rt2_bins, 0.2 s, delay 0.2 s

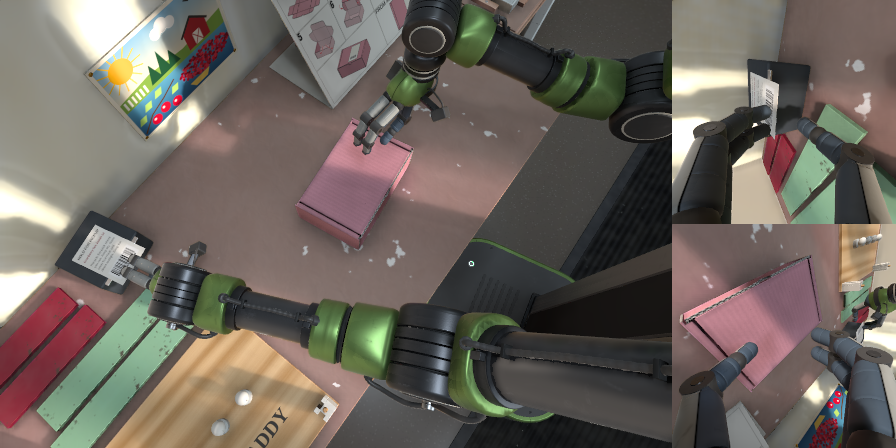R 494 -47 140, 22 62 -76, 28 70 65, 59, tips 0 -38 146, 12 38 146, -12 38 146. L 763 350 79, 86 3 -50, -50 -3 -87, 28, tips 0 23 145, 12 -22 146, -12 -22 146. Base. Camera 358 321 826, 18 -27 -95, -89 -46 -3

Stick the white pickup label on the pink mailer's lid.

0 129 127 127 128 128 130 137 128 128 128 128 128 128 128 128 128 128 128 128 128 128 128 198 128 128 128 128 128 128 128 128 128 128 128 128
